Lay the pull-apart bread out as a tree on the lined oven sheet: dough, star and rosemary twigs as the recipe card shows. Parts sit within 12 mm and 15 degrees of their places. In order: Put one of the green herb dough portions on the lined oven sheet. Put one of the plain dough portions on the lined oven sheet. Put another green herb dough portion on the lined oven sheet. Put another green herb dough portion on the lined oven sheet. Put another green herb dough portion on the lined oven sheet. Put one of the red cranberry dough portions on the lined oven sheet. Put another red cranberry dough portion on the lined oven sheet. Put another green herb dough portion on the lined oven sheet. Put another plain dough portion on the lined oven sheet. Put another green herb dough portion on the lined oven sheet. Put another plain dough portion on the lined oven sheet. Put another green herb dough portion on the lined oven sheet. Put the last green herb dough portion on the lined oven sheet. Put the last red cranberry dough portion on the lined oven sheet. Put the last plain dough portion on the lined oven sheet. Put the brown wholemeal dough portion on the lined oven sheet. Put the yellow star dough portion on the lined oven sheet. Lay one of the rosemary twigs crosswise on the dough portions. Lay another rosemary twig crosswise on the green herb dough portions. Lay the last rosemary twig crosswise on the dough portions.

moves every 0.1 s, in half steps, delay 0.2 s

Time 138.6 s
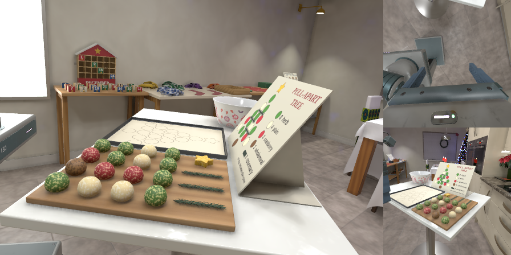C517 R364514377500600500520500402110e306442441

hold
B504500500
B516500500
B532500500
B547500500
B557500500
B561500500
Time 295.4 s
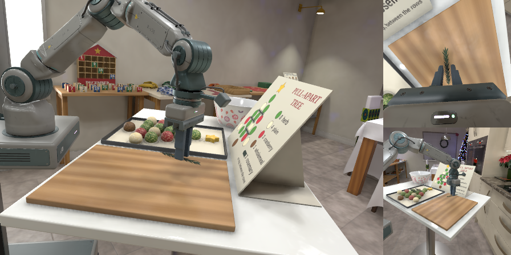C517 R497558385500600500452500412018e436471442

R468498580500542500500
R468500576501542502500
R469500578501540502500
R467500578500540500500
R467498578500542500500
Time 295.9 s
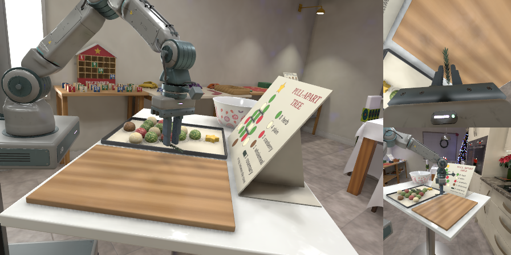C517 R489558405500600500423500436018e428463458

R468498580500542500500
R467500585500542500500
R464500588500540500500e452484554
R461500591500542500500
R461500597500542500500
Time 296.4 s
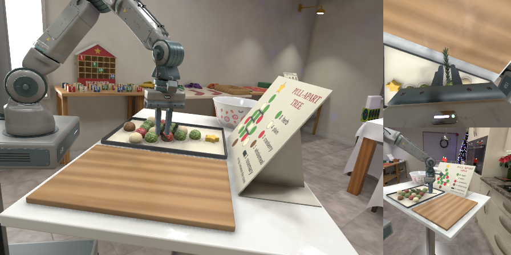C517 R480558425500600500405500467018e417457470

R459500603500538500500
R459500603500534500500
R463506590500526500500
R469512571500516500500
R481518546
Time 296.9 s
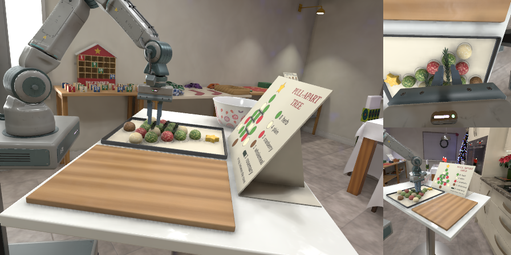C517 R471558450500600500400500501018e403454483

R490518525502502499500
R495516510
R499510503
hold
R502502499
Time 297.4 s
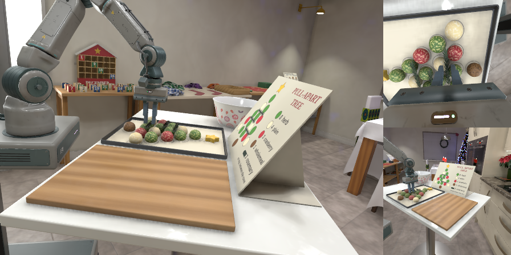C517 R466562461500600500400500508018e398453487

hold
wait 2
R498504501
R498508501
R498508501
R500506500501502502510
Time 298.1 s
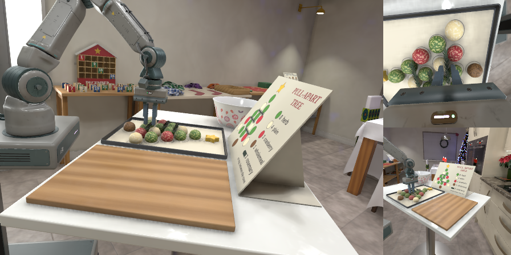C517 R466563461500600500400500508018e398454487

hold
R499502498500500500500
hold
hold
hold
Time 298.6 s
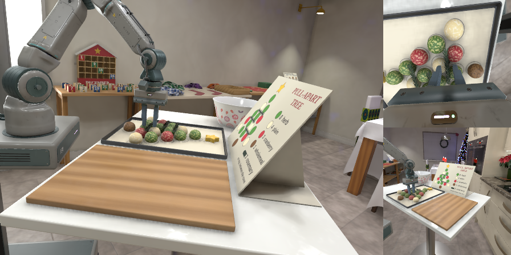C517 R466564461500600500400500509028e399454487

R500480500
R499458498500500500540e477490496
R498428484500500500540
R496412465500500500537
R489416436
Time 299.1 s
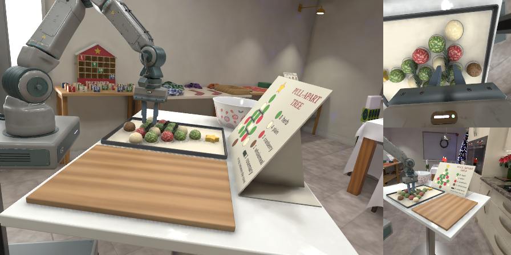C517 R466561461500600500400500509033e397453486

R483434414
R484452412
R486464422
R490476444498500501500
R492484462
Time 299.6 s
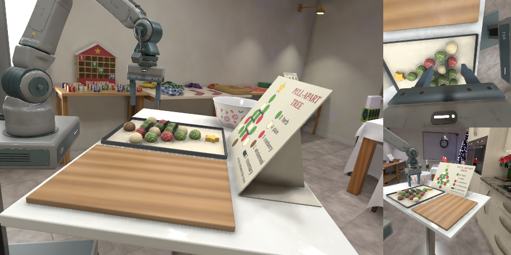C517 R463542445500600501400500509070e388446474

R497492482
hold
R500500500
hold
hold
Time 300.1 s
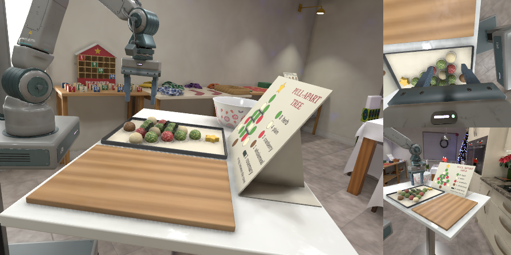C517 R461539436500600500400500509070e388445470

hold
hold
hold
hold
hold
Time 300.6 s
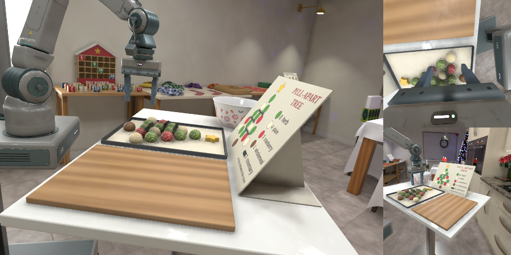C517 R461539436500600500400500509070e387445470

hold
hold
hold
hold
hold
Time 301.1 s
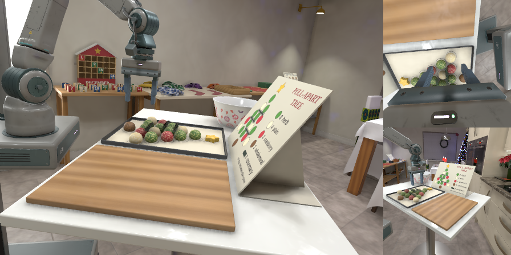C517 R461539436500600500400500509070e387445470

done
